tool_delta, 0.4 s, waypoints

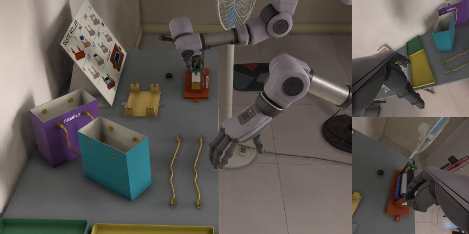R 21 913 1645, -1 100 0, 40 0 92, 15, tips 6 31 123, 21 59 124, 5 64 125, -12 43 56, -28 40 51. L 121 754 925, 0 100 0, 98 0 19, 96, tips 15 12 123, 26 -105 124, 5 -106 125, -16 -106 122, -40 -102 103. Base. Camera 1041, -2 57 82, 100 3 0

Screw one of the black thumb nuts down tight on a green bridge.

R496500500500499502501t500499500i500501500m500501499r500500500l500500500 L499501500500500500500 B500500500
